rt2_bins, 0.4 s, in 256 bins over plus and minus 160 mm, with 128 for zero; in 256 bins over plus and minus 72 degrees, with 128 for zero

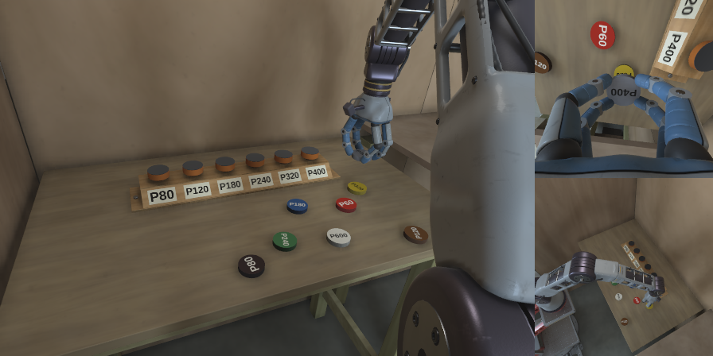R 826 -317 113, 0 0 -100, 98 22 0, 30, tips 20 -23 146, 18 23 145, -18 23 145, -18 -23 145. Camera 223 207 465, 79 -35 -50, -38 -92 6

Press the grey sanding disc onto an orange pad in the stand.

0 182 156 128 128 128 197 224 128 128 128 128 128 128 128 128 128 128 128 128
